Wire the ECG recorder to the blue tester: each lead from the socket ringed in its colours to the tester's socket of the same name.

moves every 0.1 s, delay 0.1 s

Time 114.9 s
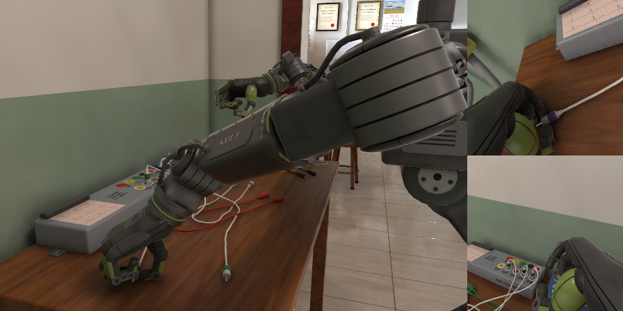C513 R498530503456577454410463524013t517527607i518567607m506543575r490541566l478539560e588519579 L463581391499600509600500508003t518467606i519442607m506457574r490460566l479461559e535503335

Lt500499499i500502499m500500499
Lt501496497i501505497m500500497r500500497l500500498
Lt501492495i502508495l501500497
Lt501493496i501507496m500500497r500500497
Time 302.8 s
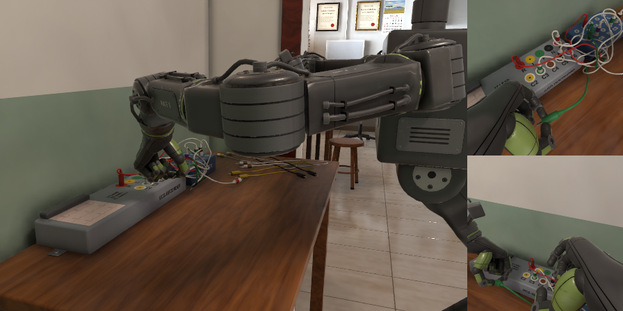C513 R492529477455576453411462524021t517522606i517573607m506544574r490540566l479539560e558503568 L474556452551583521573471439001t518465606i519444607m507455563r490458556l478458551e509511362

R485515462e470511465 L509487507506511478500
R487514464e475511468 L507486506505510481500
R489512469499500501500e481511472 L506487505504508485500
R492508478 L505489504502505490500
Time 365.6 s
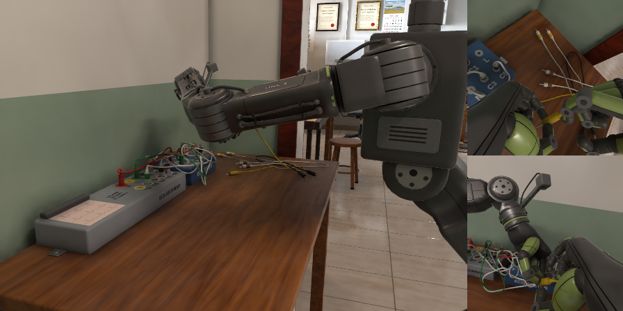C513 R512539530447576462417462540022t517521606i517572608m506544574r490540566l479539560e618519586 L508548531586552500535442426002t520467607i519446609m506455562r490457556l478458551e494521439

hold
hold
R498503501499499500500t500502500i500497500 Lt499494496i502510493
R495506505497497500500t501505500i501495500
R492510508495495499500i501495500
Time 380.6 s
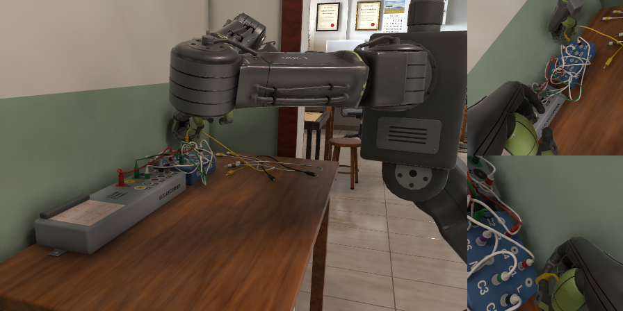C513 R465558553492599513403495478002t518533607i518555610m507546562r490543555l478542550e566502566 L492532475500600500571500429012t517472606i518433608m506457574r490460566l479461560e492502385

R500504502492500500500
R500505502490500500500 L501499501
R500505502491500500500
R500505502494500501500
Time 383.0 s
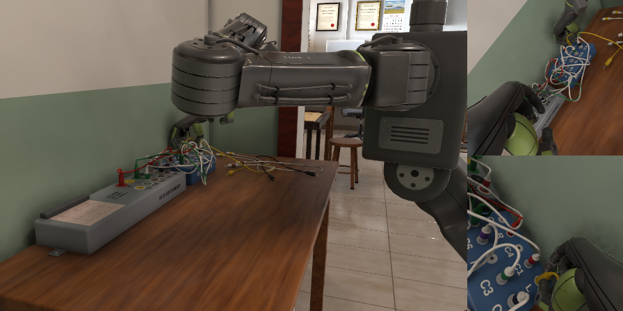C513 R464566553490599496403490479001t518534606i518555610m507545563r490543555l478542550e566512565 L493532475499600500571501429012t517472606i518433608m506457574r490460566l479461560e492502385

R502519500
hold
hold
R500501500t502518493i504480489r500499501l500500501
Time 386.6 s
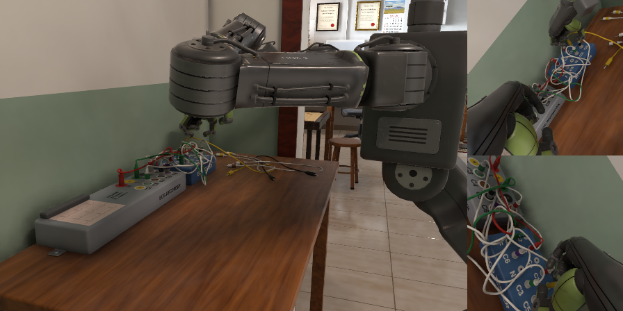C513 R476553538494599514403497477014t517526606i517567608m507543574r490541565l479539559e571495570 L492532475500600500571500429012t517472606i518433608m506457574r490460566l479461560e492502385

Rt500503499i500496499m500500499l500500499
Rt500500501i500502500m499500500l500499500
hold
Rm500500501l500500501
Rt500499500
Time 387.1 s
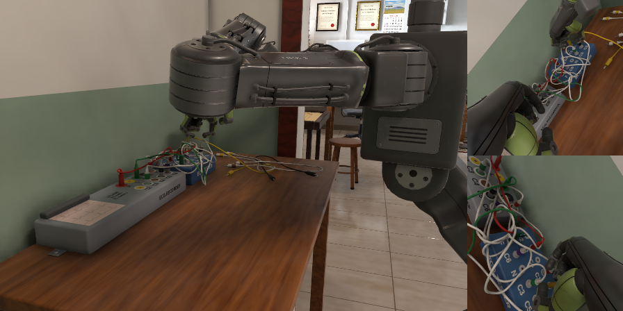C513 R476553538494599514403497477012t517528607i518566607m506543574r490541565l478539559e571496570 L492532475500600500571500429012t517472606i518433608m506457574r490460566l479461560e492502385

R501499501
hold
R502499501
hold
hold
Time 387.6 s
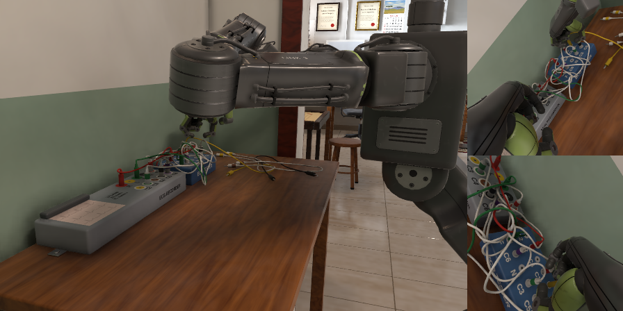C513 R476553539494599514403497477013t517527606i518567607m506543574r490541566l478539560e572496570 L492532475500600500571500429012t517472606i518433608m506457574r490460566l479461560e492502385

R501499500
R500501501
R499505502
R498511503500500501500
R497515505
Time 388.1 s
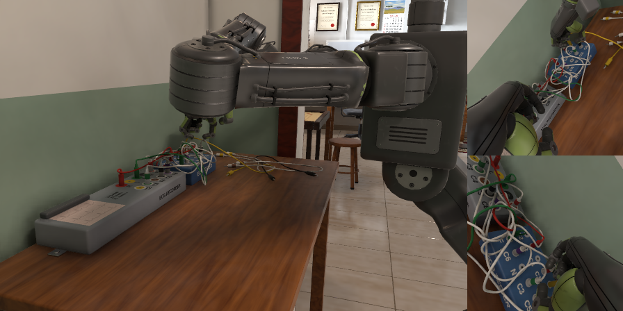C513 R476555539493599514403497477013t517527606i518567607m506543574r490541566l478539560e571497570 L492532475500600500571500429012t517472606i518433608m506457574r490460566l479461560e492502385

R496517505499500501500
R497517505
R498514504500500501500i499500501
R499510503
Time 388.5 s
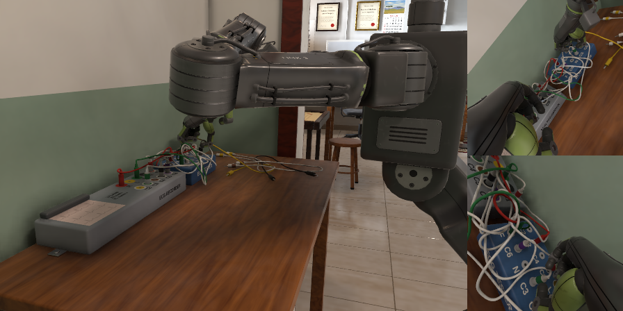C513 R474562541492599513403495477012t517527606i518566607m506543574r490541566l478539560e571501570 L492532475499600500571501429012t517472606i518433608m506457574r490460566l479461560e492502385

R500505502
hold
R502501501
hold
Rm500501501
Rt500505500i500495500
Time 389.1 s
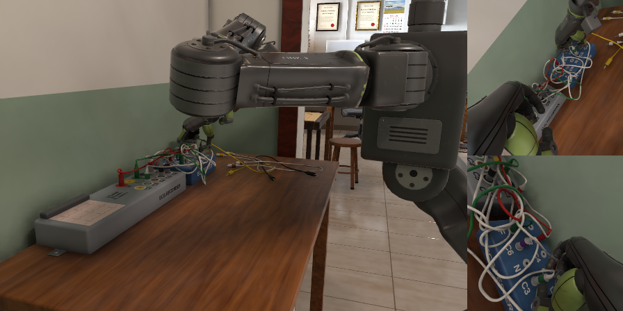C513 R473564541491599513403494477013t517527606i517567608m506543574r490541566l478539560e570503569 L492532475500600500571500429012t517472606i518433608m506457574r490460566l479461560e492502385

hold
Ri501495500
Rt500502500i501495500
Ri501494500
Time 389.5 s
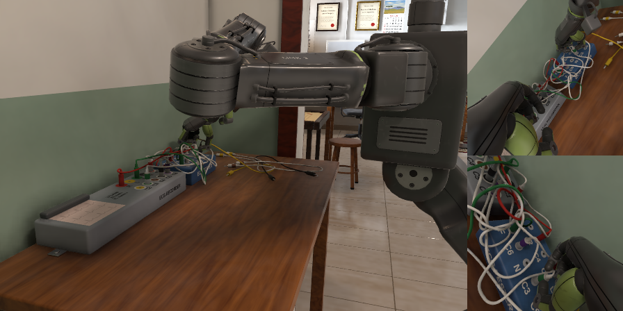C513 R473564541491599513403495477006t517532607i518563608m506544574r490541566l478539560e570503569 L492532475500600500571500429012t517472606i518433608m506457574r490460566l479461560e492502385

Rt500498500
Rt500497500i500494499
Rt500497500i501494499
Ri501494499
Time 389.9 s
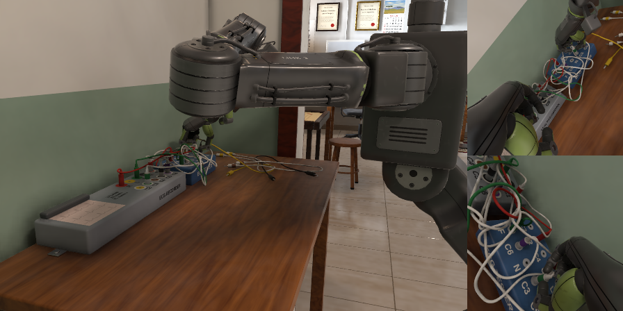C513 R473564541491599513403495477006t517530607i518558609m506544574r490541566l478539560e570503569 L492532475500600500571500429012t517472606i518433608m506457574r490460566l479461560e492502385

Ri501494499
Rt500503499i500497498m500500499
Rt501510496i502491494m500500498r500500498l501500498
Rt502518492i503485489m500500497r500500497
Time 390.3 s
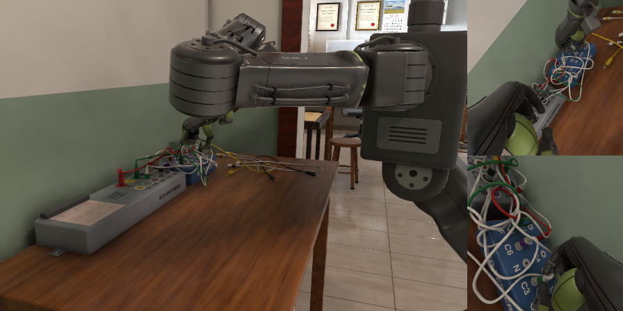C513 R473564541491599513403495477004t517530607i519555609m506544574r490541566l478539560e570503569 L492532475500600500571500429012t517472606i518433608m506457574r490460566l479461560e492502385

Rt502521489i504481486m500500497l501500497
Ri503480486m500500497r500500497
Rm500500497r500500497l501500497
Rt502520488m500500497
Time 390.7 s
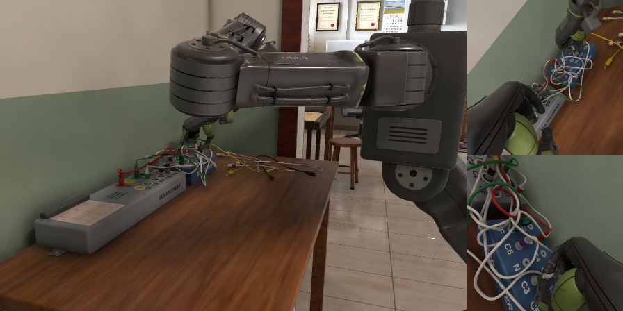C513 R473564542491599513403495477001t518533607i519555609m506544570r490541562l479539557e571503570 L492532475499600500571500429012t517472606i518433608m506457574r490460566l479461560e492502385

Ri505479485m500500497r500500497l500501498
Rm500500497l500500498
Rm500500497r500501497l500500498
Rm500500497l500501498
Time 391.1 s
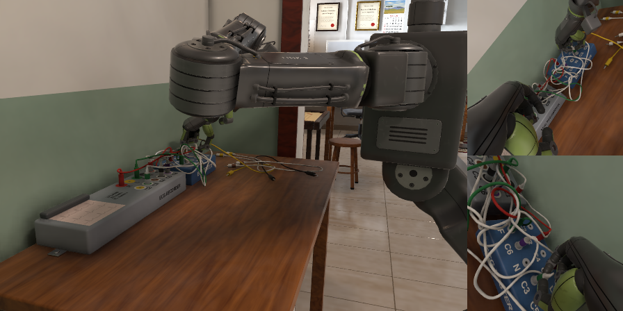C513 R473564542491599513403495477001t519534607i518555609m507544566r490540559l479539554e571503570 L492532475500600500571500429012t517472606i518433608m506457574r490460566l479461560e492502385

Rm500500497r500501498
Rm500501498l500501499
Rr500501499l500501499
hold
R502503499
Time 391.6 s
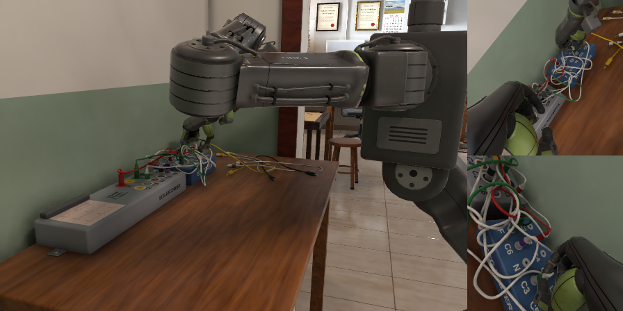C513 R473564542491599513403495477001t519534607i518555609m507545563r490542557l478541552e571503570 L492532475500600500571500429012t517472606i518433608m506457574r490460566l479461560e492502385

R501505500
R502508500
R502511499
R502512499
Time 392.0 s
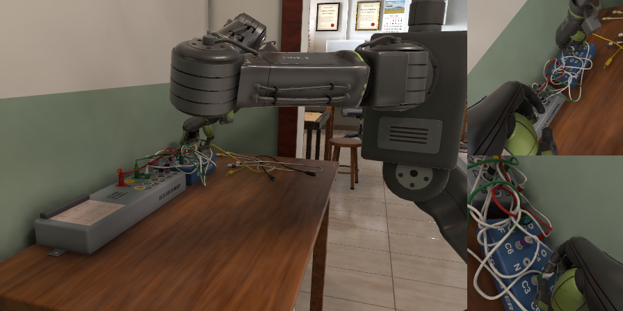C513 R473564542491599513403494477001t519534606i518556609m507545563r490542556l478541551e570503569 L492532475499600500571501429012t517472606i518433608m506457574r490460566l479461560e492502385

R502514500
R502517500
R502519500
R502520500
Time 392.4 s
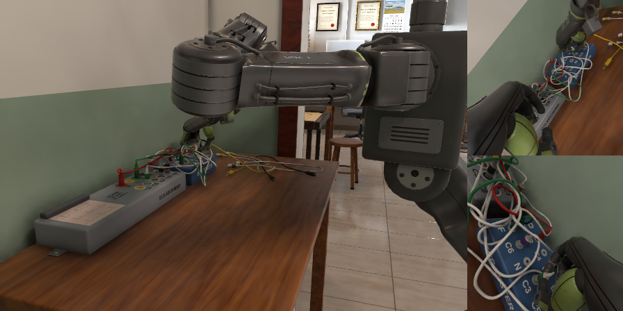C513 R473565542490599513403493477001t519534606i519556608m507545563r490542556l478541551e571504569 L493532475499600500571501429012t517472606i518433608m506457574r490460566l479461560e492502385

R503521500
hold
hold
hold
R503519499
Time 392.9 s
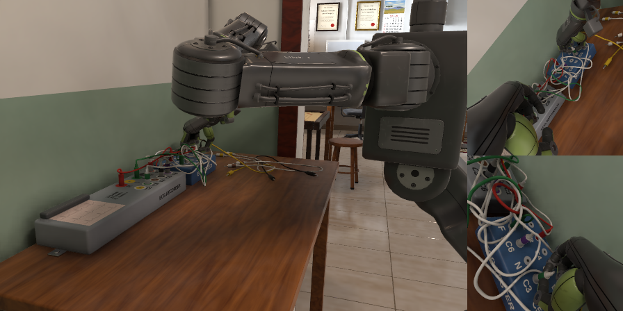C513 R473566542490599513403493477001t519534606i519556608m507545563r490542556l478541551e571505570 L493532475499600500571501429012t517472606i518433608m506457574r490460566l479461560e492502385

hold
R500501500500500499500t501517493i504481491m500500501
R501502499500500498500t501503508i500497508m500499505r500499502l500500502
R502504499t499482516i497520515m500498508r500498507l500499503
R504506499t495473516i496535515m500499509r500499505l501498507
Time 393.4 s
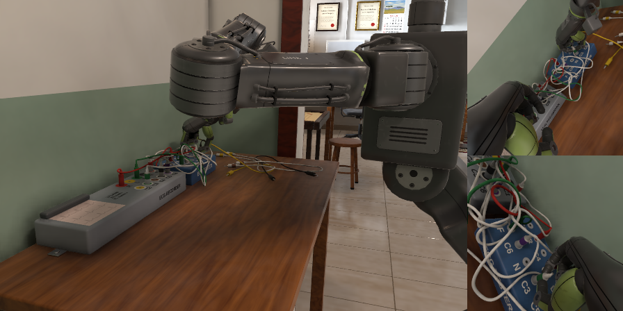C513 R473565542491599513403494477002t519532611i518555613m507544566r490541558l478541552e571504570 L492532475500600500571500429012t517472606i518433608m506457574r490460566l479461560e492502385

Rt496472509i497538508
Rt498473505i499528501m500500504r500500502
Rt498474501i501518498l500500502
R504509502500500499500t499473499r500500502
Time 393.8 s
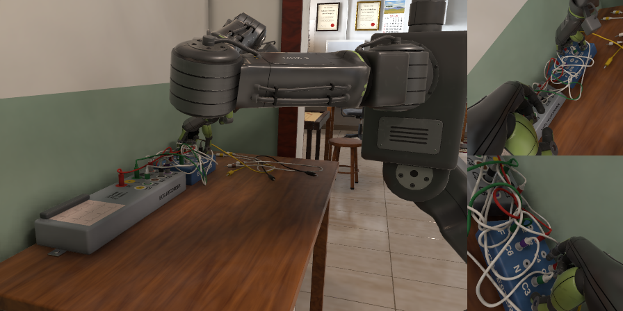C513 R473564541491599513403494477040t515515624i514596625m507543574r490541563l479539558e570504569 L492532475499600500571501429012t517472606i518433608m506457574r490460566l479461560e492502385

R504509502t500475498i501504499r500500502
R504508501t503481498i501499500
R503505499i501496500r500500502
R503499498t505498500i500495501
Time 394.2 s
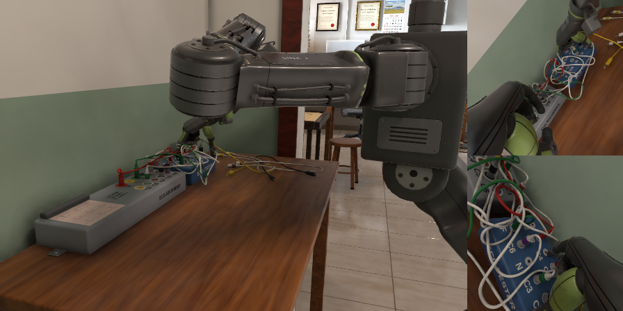C513 R473565542493599513403496477065t512492623i515600624m507543575r490540565l479539560e570504569 L492532475500600500571500429012t517472606i518433608m506457574r490460566l479461560e492502385

R503496497t505501500i500495501m499501500
R503493496t506503500i500495501
R503489495t505506500i500495500
R503485494t503506500m500500499
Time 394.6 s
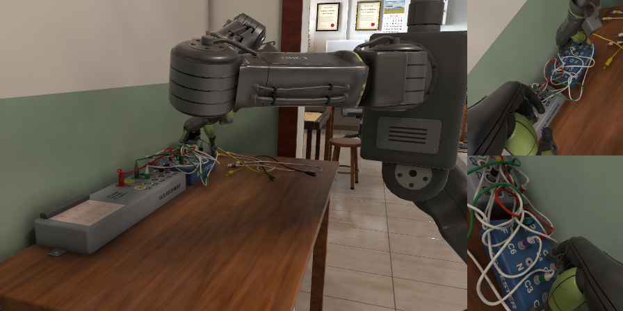C513 R474564541492599513403496477059t516494623i515593625m506544575r490540566l479539560e571504570 L492532475500600500571500429012t517472606i518433608m506457574r490460566l479461560e492502385

R504483493t501505500i500498500
R504481493t499505500
R504479494t497504501
R505479494e501487500
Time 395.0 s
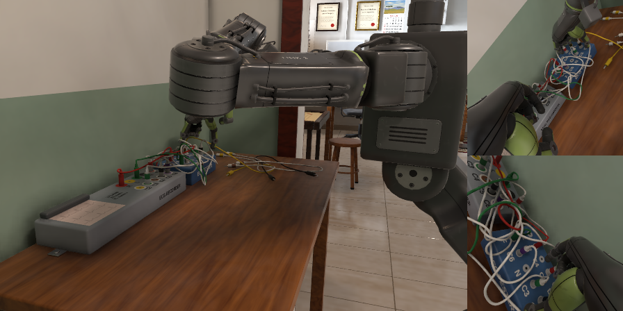C513 R475557538492599513403495477050t517501624i515589625m506544574r490540566l479539560e572500570 L492532475499600500571500429012t517472606i518433608m506457574r490460566l479461560e492502385

R505478493i500501500e502485500
R505479492
R505480494i500501500
R504483495
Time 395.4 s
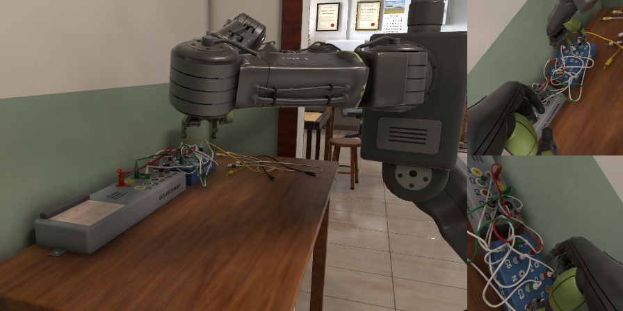C513 R477548535492599513403495477049t515503624i515590625m506544574r490540566l479539560e572495570 L492532475500600500571500429012t517472606i518433608m506457574r490460566l479461560e492502385

R503486496
R503490497
R502494498
hold
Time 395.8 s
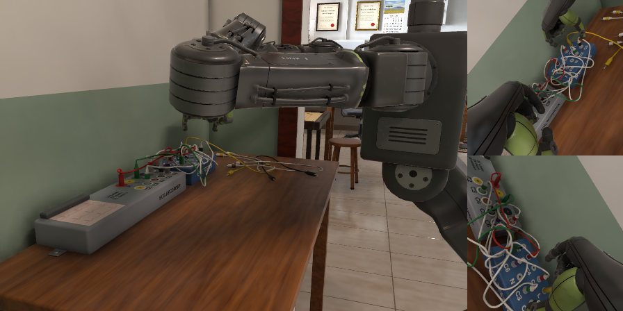C513 R478543533492599513403495477049t515503624i515590625m506544574r490540566l479539560e573492570 L492532475500600500571500429012t517472606i518433608m506457574r490460566l479461560e492502385

hold
hold
B500503505
B498510518
B497518532
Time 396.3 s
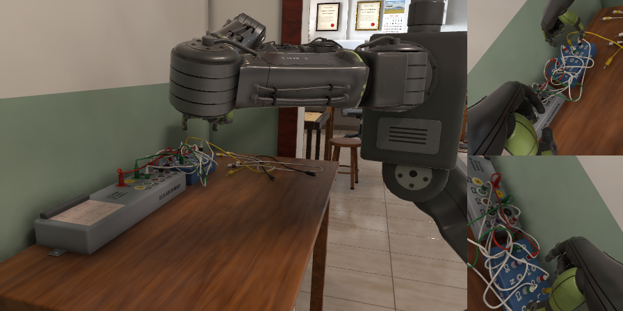C513 R478543533492599512403495477049t515503624i515590625m506544574r490540566l479539560e572492570 L492532475499600500571500430012t517472606i518433608m506457574r490460566l479461560e492502384

B497521536
B498516527
hold
hold
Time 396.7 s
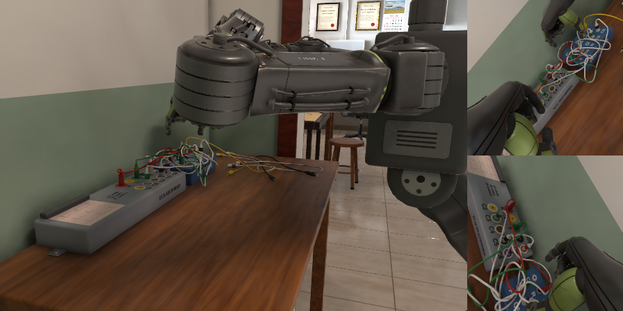C513 R468543512491599512405495468049t515503624i515590625m506544574r490540566l479539560e559492559 L488532456500600501577501436012t517472606i518433608m506457574r490460566l479461560e497502367

hold
hold
hold
hold
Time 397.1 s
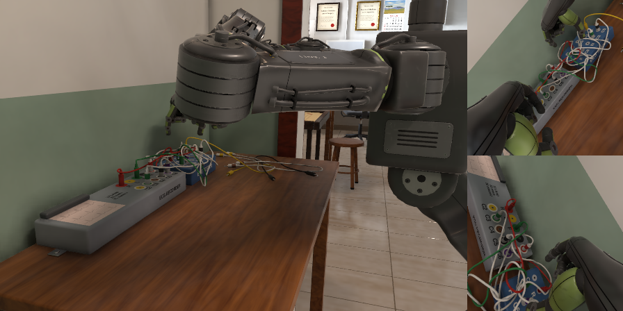C513 R469543515491599511405495468049t515503624i515590625m506544574r490540566l479539560e559492560 L489532458499600500577500436012t517472606i518433608m506457574r490460566l479461560e497502368

hold
hold
hold
R507497505498501501500t501503497i500494492 L503501507500499500500
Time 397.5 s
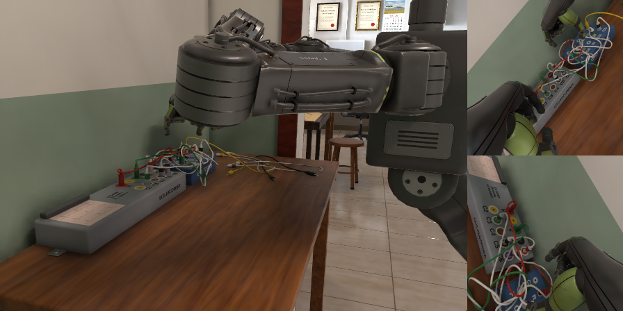C513 R468543513491599512405495468049t515503624i515590625m506544574r490540566l479539560e559492559 L488532457500600500577501437012t517472606i518433608m506457574r490460566l479461560e497502367

R514494511496503502500t501510490i501488482 L504504514
R524491521492505504500t500512483i501490483 L506509526500498500500
R534488529489507505500t500510485i501491490 L508513538501496500500
R543485537486509506500t500509491i501490498 L511516549501495499500
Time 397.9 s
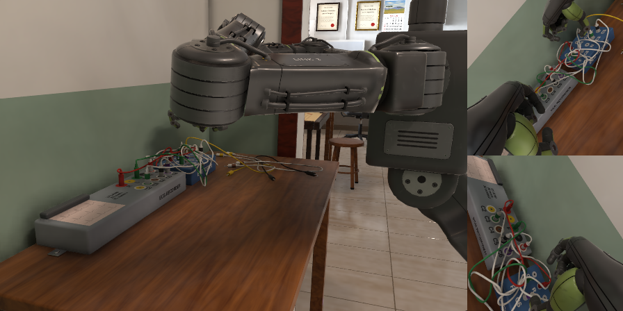C513 R474541517488599506404490472033t516513615i516578610m506544574r490540566l479539560e566493565 L489534463500600501578500438012t517472606i518433608m506457574r490460566l479461560e494503373

R548483541485510507500t501509497i501490500e569506533 L513517555501494499500
R551482542484511508500t501504499i501495500 L513517557502494500500
R552482541483511508500i500497500 L512515557502494500500e498506562
R551483540483510507500t500499500m500500501 L512514557502494499500e503503561
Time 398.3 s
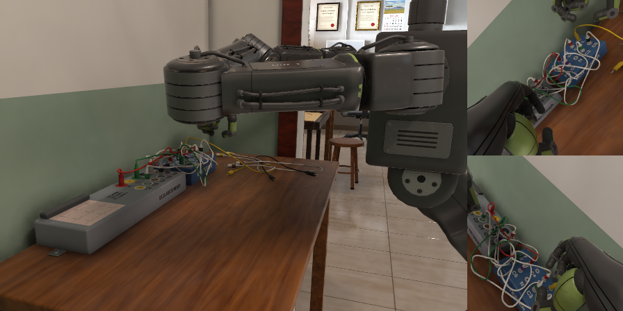C513 R492534534477596487404476490018t517523606i517568608m506544574r490541566l479539560e594496579 L494542486502600502583500445012t517472606i518433608m506457574r490460566l479461560e489507399

R550483540484510507500t500501500 L512514556502494500500
R550483540484511507500t500504500 L511517555502494500500
R550483539484510507500t500505500 L511521553502494500500
R545485535485509506500t500503499i501496498m500500499r500500499 L510525550503494500500
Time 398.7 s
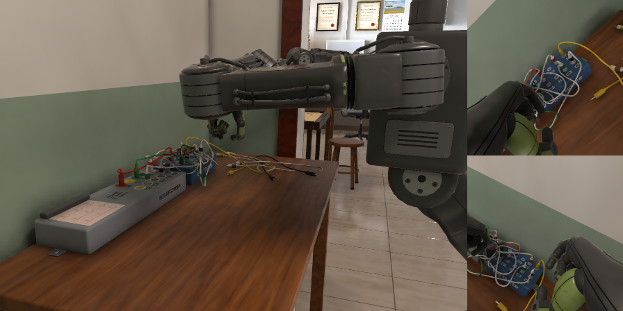C513 R514527551463588470407465513016t517524606i517567608m506543574r490541566l479539560e628501580 L499549511503600504588500452012t517472606i518433608m506457574r490460566l479461560e492510424

R538487530487508505500t500502500i500499500m501500500r499500500 L509528546503495500500e522512544
R526490520491506504500t500502499i500496499m500500499r500500499l500500499 L507530537502496500500
R516494512495503503500t500500501i499502501m500500501r500500501l500499500 L505530527502497500500
R507497505497501501500 L502527515
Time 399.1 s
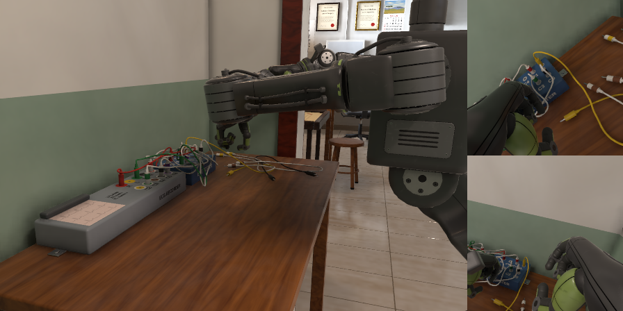C513 R530521564451577459413462531011t517528606i518565607m506543574r490540566l479539559e649503573 L503561531503600506591500459012t517472606i518433608m506457574r490460566l479461560e501515443

Rl500500501 L500522506501499500500
Ri500501500 L500516501
L500510499
Rr500500499
